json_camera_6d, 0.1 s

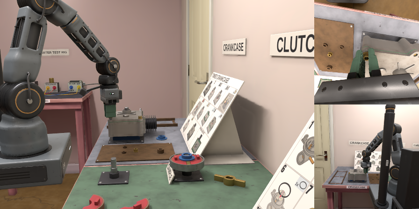R -186 37 1186, 2 99 17, -38 -15 91, 12. Base. Camera 354, -2 -98 -17
{"arm": {"position": [-0.186, 0.037, 1.186], "rotation": [-0.926, 0.084, -0.368, -0.377, -0.150, 0.914], "gripper": 0.012}, "base": [0.000, 0.000, 0.000]}

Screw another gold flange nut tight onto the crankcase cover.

{"arm": {"position": [-0.185, 0.042, 1.187], "rotation": [-0.926, 0.084, -0.367, -0.376, -0.151, 0.914], "gripper": 0.007}, "base": [0.000, 0.000, 0.000]}
